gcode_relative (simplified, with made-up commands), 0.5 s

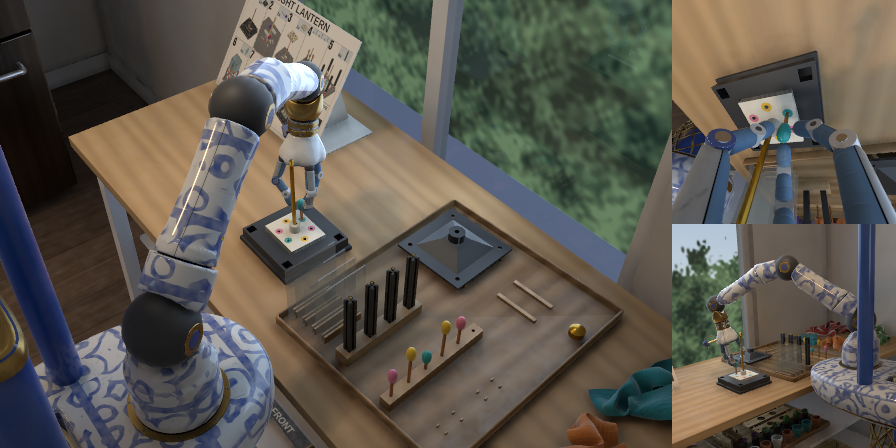R 493 274 96, -18 -16 -97, 70 -71 -1, 26, tips 0 -21 147, 18 10 147, -18 10 147. Base. Camera -173 -707 1135, 45 58 -68, 79 -61 0

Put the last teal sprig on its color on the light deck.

G91 G1 X20.6 Y-17.8 Z36.2 A1.6 B-0.5 C3.6 S28.2
M100 (index) 1.1 0.9 -0.1
